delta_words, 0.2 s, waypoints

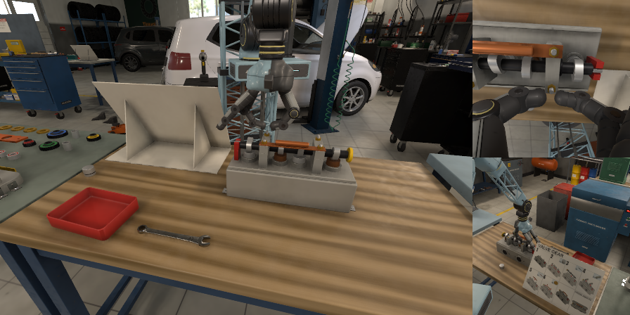R 85 223 587, 1 100 -1, -97 1 22, 10, tips 0 -19 157, 30 123 158, 0 15 158, -30 122 159. Base. Camera 394, 0 47 88, 100 0 0

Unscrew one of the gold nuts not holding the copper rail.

R down 11 tipaway 0 open 1t500500501i500502498m500502502r500503498 B500500500
